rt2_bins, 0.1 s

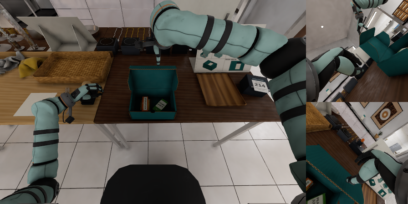R 566 -19 1068, 11 0 -99, 99 2 11, 50, tips 13 8 105, 18 70 105, 3 70 105. L 488 256 932, 49 -59 -64, -41 49 -77, 7, tips 13 -29 105, 18 -49 105, 3 -49 105. Base. Head 0 47. Camera 141 2 1350, 57 0 -82, 0 -100 0

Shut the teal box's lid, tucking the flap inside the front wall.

0 128 128 128 128 128 128 97 128 128 128 128 128 128 128 128 128 128 128 128 128 128 128 233 128 128 128 128 128 128 128 128 128 128 128 128 128 128
